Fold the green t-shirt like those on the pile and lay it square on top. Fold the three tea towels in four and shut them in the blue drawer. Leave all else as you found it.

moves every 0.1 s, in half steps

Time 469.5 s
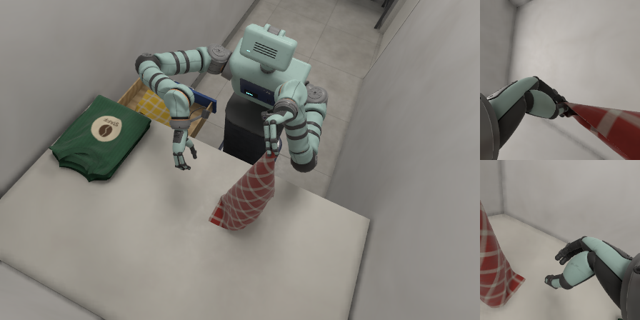C563 R480699347540587470457489410034t513516605i518562605m503562605e433689439 L534637326498535406551581529000t515462603i518456606m504467602e578705358

R533506498479508472500e486526508 L539436481519498520500
R536504498477504473500e488530505 L541434482517498519500
R540504498477504473500 L541434482516498521500
R545506498478504471500 L541436482518498522500
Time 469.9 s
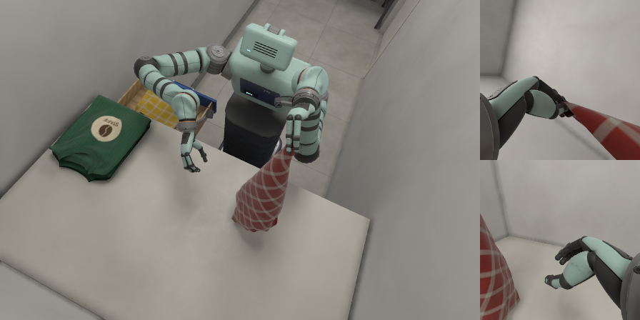C563 R488700345555570454450484415034t513516605i518562605m503562605e431694441 L542624321493548412538582542000t515462603i518456606m504467602e577692361

R547508495478504471500 L541438482519498520500
R548508493477506473500 L541436482519496520500
R551508492477506473500 L539436481518496522500
R552508493478504471500 L541436482516498521500
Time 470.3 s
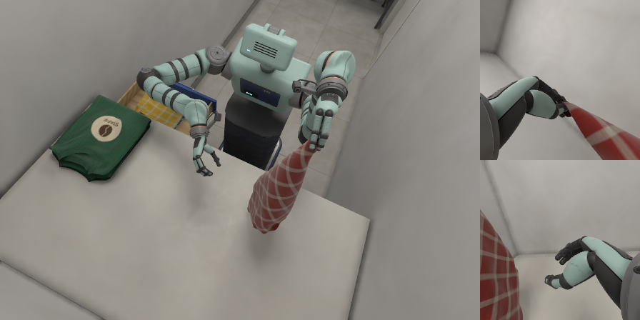C563 R499701343566548442443481420034t513516605i518562605m503562605e432704437 L550611316486559421525580555000t515462603i518456606m504468602e577676367

R552508493478504474500 L540438484514498520500
R542506494481504480500 L529452489512498516500
R529502498487502486500 L520468493508498509500
R513500501 L511482497
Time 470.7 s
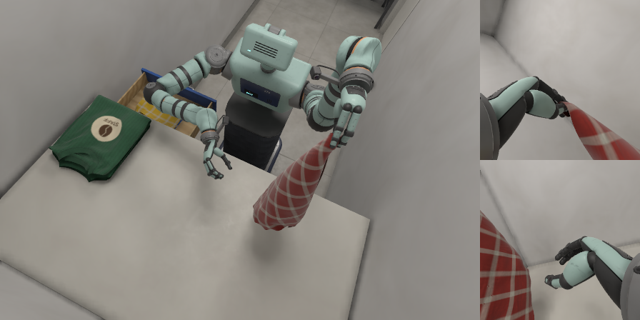C563 R507703341570532436439480423034t513516605i518562605m503562605e436717431 L556602314481565426517576562000t515462603i518456606m504468602e581662374

L503492502499500502500
hold
R502496501
hold
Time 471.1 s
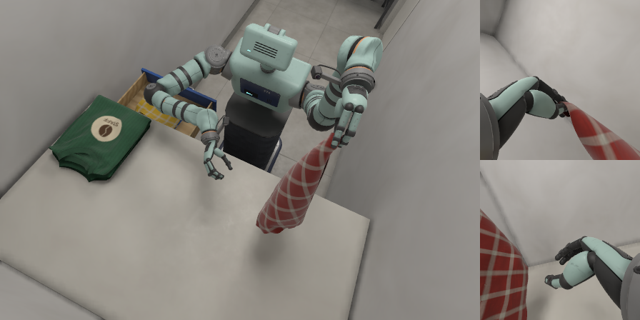C563 R507703341570531436439480423034t513516605i518562605m503562605e436717430 L556602313481564426517577562000t515462603i518456606m504468602e581662374

hold
L500498504
R499496502
L500498504
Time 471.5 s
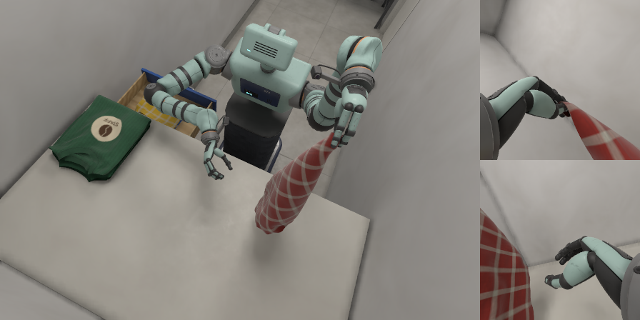C563 R507703341570531436439480423034t513516605i518562605m503562605e436717430 L556602314481564426517577562000t515462603i518456606m504468602e581662374

hold
hold
hold
hold
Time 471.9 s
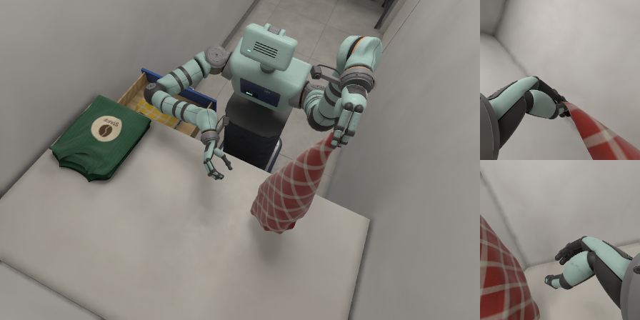C563 R507703341570531436439480423034t513516605i518562605m503562605e436717430 L556602314481564426517577562000t515462603i518456606m504468602e581662374

hold
hold
hold
hold
